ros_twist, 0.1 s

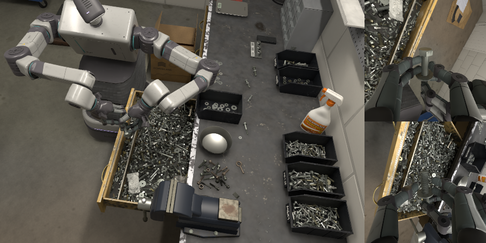R 630 219 261, -27 51 -82, -38 72 57, 26, tips 0 -23 145, 12 21 146, -12 21 146. L 666 253 253, 26 -51 -82, 38 -73 57, 10, tips 0 14 145, 12 -14 146, -12 -13 147. Camera 1351 499 1297, -59 -1 -81, -12 99 8

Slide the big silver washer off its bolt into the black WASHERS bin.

right_twist: {linear: {x: 0.009, y: -0.108, z: 0.128}, angular: {x: 0.00, y: 0.00, z: 0.00}}
right_gripper: {position: 0.027}
right_thumb: {thumb_x: 0.000, thumb_y: 0.000, thumb_z: 0.000}
right_index: {index_x: 0.000, index_y: 0.000, index_z: 0.000}
right_middle: {middle_x: 0.000, middle_y: 0.000, middle_z: 0.000}
left_twist: {linear: {x: 0.030, y: 0.075, z: 0.018}, angular: {x: 0.00, y: 0.00, z: 0.00}}
left_gripper: {position: 0.000}
left_thumb: {thumb_x: 0.000, thumb_y: 0.000, thumb_z: 0.000}
left_index: {index_x: 0.000, index_y: 0.000, index_z: 0.000}
left_middle: {middle_x: 0.000, middle_y: 0.000, middle_z: 0.000}
